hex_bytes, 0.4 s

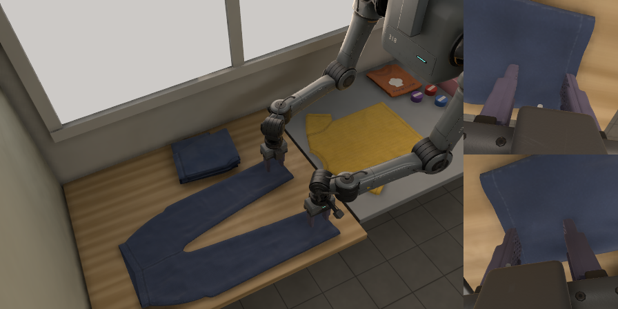R 54 1313 1155, 0 100 0, -91 0 -41, 50. L 191 1313 885, 0 100 1, 91 0 41, 50. Base. Camera 1355, -6 73 68, 100 9 0

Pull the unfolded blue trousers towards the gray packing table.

8097DC87C81C80880176F81882D87C80080080076F800800800
